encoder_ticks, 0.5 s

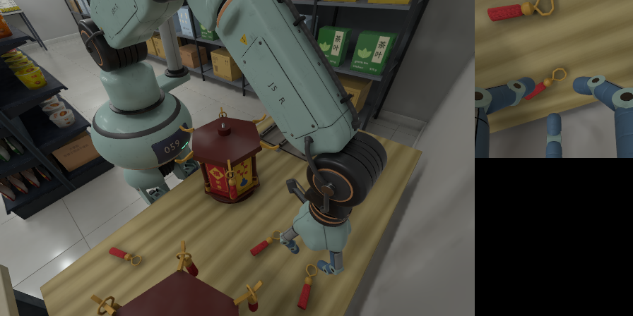R joints 7 56 75 1 46 -39, 599 -73 103, -1 1 -100, 85 52 -1, 48, tips 0 -32 146, 28 16 147, -28 16 147. Torso joints 318. Base. Camera 615 -297 562, -47 55 -69, 81 59 -8
2127,2683,2899,2060,2570,1602,48,0,-32,146,28,16,147,-28,16,147,318,0,0,2048

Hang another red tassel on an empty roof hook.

2161,2798,2764,2067,2583,1831,48,0,-33,146,28,16,147,-27,16,147,318,0,0,2048
